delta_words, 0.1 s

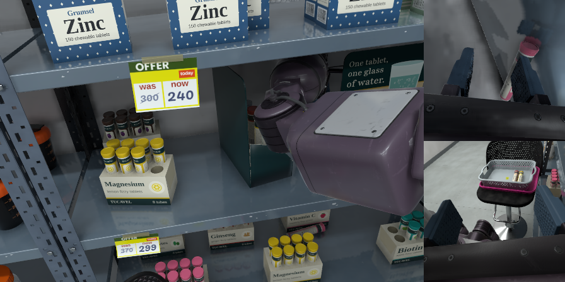R 532 458 511, -91 7 -41, -41 -4 91, 94. L 302 444 935, 33 87 36, -40 47 -79, 50. Camera 555, -4 52 85, 100 8 0

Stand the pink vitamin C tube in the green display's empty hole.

R right 0 L left 14 down 21 near 8 tipnear 5 cw 1 tipleft 8
